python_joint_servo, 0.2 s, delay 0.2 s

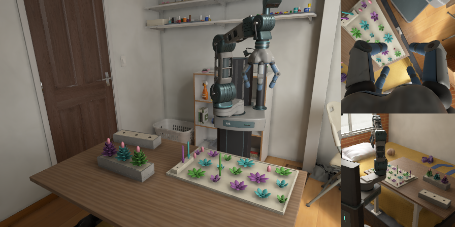R joints 16 -58 -8 88 0 100 -48, 425 142 383, 0 0 -100, 0 100 0, 79, tips 0 -49 157, 49 0 157, 0 49 157, -49 0 157. Torso joints 585. Base. Camera 1578 118 601, -90 -32 -30, -32 95 -4
arm.servo_j([0.277, -1.018, -0.131, 1.535, 0.008, 1.738, -0.837])
arm.gripper.move(0.079)
arm.move_thumb(0.000, -0.049, 0.157)
arm.move_index(0.049, 0.000, 0.157)
arm.move_middle(0.000, 0.049, 0.157)
arm.move_ring(-0.049, 0.000, 0.157)
torso.move(0.585)
base.move(0.000, 0.000, 0.000)

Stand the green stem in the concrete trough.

arm.servo_j([0.276, -1.019, -0.133, 1.536, 0.003, 1.738, -0.831])
arm.gripper.move(0.080)
arm.move_thumb(0.000, -0.050, 0.157)
base.move(0.023, -0.002, -0.179)
